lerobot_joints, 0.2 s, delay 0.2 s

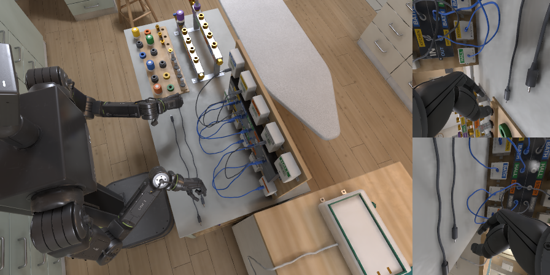R joints -9 10 -32 118 -46 -76 0, 416 -181 71, 20 -71 -67, 96 27 0, 12, tips 13 22 104, 13 57 106, 5 37 62, -8 34 55, -18 33 50. L joints -10 21 -18 119 -31 -68 -2, 443 288 72, 20 72 -67, -96 27 0, 12, tips 13 -22 104, 13 -57 105, 6 -36 63, -8 -34 55, -18 -33 50. Torso joints 846. Base. Camera 381 -347 1046, 13 38 -92, 95 -31 0
{"right_j1.pos": -8.9, "right_j2.pos": 10.3, "right_j3.pos": -31.5, "right_j4.pos": 118.3, "right_j5.pos": -46.3, "right_j6.pos": -76.4, "right_j7.pos": 0.2, "right_grip.pos": 15, "right_thumb_x.pos": 12.8, "right_thumb_y.pos": 22.1, "right_thumb_z.pos": 104.3, "right_index_x.pos": 12.8, "right_index_y.pos": 56.6, "right_index_z.pos": 105.7, "right_middle_x.pos": 5.5, "right_middle_y.pos": 36.6, "right_middle_z.pos": 62.5, "right_ring_x.pos": -8.2, "right_ring_y.pos": 33.9, "right_ring_z.pos": 55.5, "right_little_x.pos": -17.9, "right_little_y.pos": 33.1, "right_little_z.pos": 49.6, "left_j1.pos": -9.6, "left_j2.pos": 21.4, "left_j3.pos": -17.8, "left_j4.pos": 118.9, "left_j5.pos": -30.9, "left_j6.pos": -68.4, "left_j7.pos": -2.2, "left_grip.pos": 15, "left_thumb_x.pos": 12.8, "left_thumb_y.pos": -22.1, "left_thumb_z.pos": 104.2, "left_index_x.pos": 12.8, "left_index_y.pos": -56.7, "left_index_z.pos": 105.2, "left_middle_x.pos": 5.5, "left_middle_y.pos": -36.4, "left_middle_z.pos": 62.5, "left_ring_x.pos": -8.4, "left_ring_y.pos": -34.1, "left_ring_z.pos": 55.5, "left_little_x.pos": -18.0, "left_little_y.pos": -33.0, "left_little_z.pos": 50.1, "t1.pos": 845.7, "forward.pos": 0.0, "left.pos": 0.0, "turn_left.pos": 0.0}

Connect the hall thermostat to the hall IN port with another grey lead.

{"right_j1.pos": -9.9, "right_j2.pos": 8.6, "right_j3.pos": -30.6, "right_j4.pos": 116.9, "right_j5.pos": -48.0, "right_j6.pos": -74.6, "right_j7.pos": 0.2, "right_grip.pos": 15, "right_thumb_x.pos": 12.8, "right_thumb_y.pos": 22.0, "right_thumb_z.pos": 105.0, "right_index_x.pos": 12.8, "right_index_y.pos": 56.8, "right_index_z.pos": 105.3, "right_middle_x.pos": 5.4, "right_middle_y.pos": 36.5, "right_middle_z.pos": 61.8, "right_ring_x.pos": -8.3, "right_ring_y.pos": 33.9, "right_ring_z.pos": 54.8, "right_little_x.pos": -17.3, "right_little_y.pos": 33.3, "right_little_z.pos": 49.2, "left_j1.pos": -9.6, "left_j2.pos": 20.9, "left_j3.pos": -17.8, "left_j4.pos": 117.2, "left_j5.pos": -31.9, "left_j6.pos": -67.5, "left_j7.pos": -1.0, "left_grip.pos": 15, "left_thumb_x.pos": 13.1, "left_thumb_y.pos": -22.0, "left_thumb_z.pos": 104.4, "left_index_x.pos": 12.7, "left_index_y.pos": -56.5, "left_index_z.pos": 105.2, "left_middle_x.pos": 5.2, "left_middle_y.pos": -36.5, "left_middle_z.pos": 62.2, "left_ring_x.pos": -8.4, "left_ring_y.pos": -34.1, "left_ring_z.pos": 55.5, "left_little_x.pos": -17.8, "left_little_y.pos": -33.1, "left_little_z.pos": 50.2, "t1.pos": 845.0, "forward.pos": 0.0, "left.pos": 0.0, "turn_left.pos": 0.0}
